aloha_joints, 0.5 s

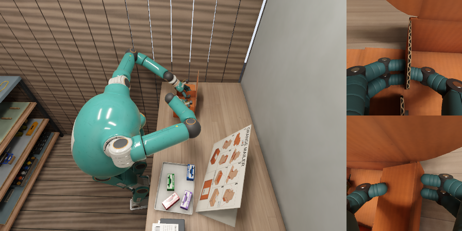R joints 113 17 -87 98 -130 79 37, 486 157 56, 60 17 -78, -13 -94 -31, 46, tips 0 -33 130, 12 31 130, -12 31 131. L joints 42 93 -42 116 -127 29 -49, 540 350 15, 67 -23 -71, -32 -95 0, 0, tips 0 10 129, 12 -4 130, -12 -5 129. Torso joints 420. Base. Camera 203 -694 1030, 12 65 -75, 98 -20 -1
[0.741, 1.623, -0.727, 2.026, -2.223, 0.501, -0.859, 0.00, 0.000, 0.010, 0.129, 0.012, -0.004, 0.130, -0.012, -0.005, 0.129, 1.978, 0.302, -1.520, 1.709, -2.275, 1.383, 0.639, 0.37, 0.000, -0.033, 0.130, 0.012, 0.031, 0.130, -0.012, 0.031, 0.131, 0.420, 0.000, 0.000, 0.000]

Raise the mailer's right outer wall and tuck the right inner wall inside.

[0.669, 1.583, -0.697, 2.003, -2.356, 0.440, -0.780, 0.00, 0.000, -0.006, 0.117, 0.012, 0.009, 0.121, -0.012, 0.008, 0.121, 2.002, 0.232, -1.520, 1.590, -2.177, 1.444, 0.579, 0.31, 0.000, -0.034, 0.131, 0.012, 0.019, 0.130, -0.012, 0.019, 0.130, 0.419, 0.000, 0.000, 0.000]
